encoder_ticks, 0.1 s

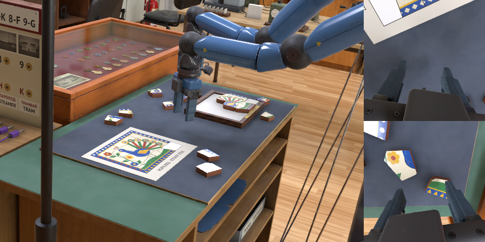R joints 48 30 71 0 -101 -109, 438 -608 70, -1 1 -100, 88 -48 -1, 69. L joints -36 46 44 0 -90 56, 565 -142 76, 0 0 -100, 33 -94 0, 61. Torso joints 702. Base. Camera 966 1403 687, -23 -90 -37, -97 21 10
2590,2391,2851,2048,897,807,69,1634,2568,2546,2050,1029,2684,61,702,0,0,2048

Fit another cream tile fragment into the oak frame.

2601,2440,2726,2047,981,874,69,1634,2566,2550,2050,1027,2684,61,702,0,0,2048
